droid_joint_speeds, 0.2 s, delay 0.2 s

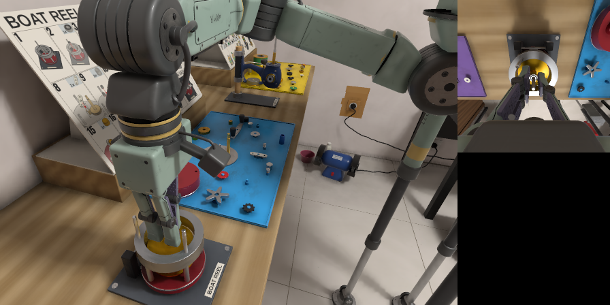R joints 19 105 -88 95 -75 91 -89, 682 261 98, 0 0 -100, -25 -97 0, 14. Torso joints 617. Camera 586 512 387, 5 -84 -55, -100 -6 1

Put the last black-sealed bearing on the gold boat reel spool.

[0.00, 0.00, 0.00, 0.00, 0.00, 0.00, 0.00, 0.80, 0.000]
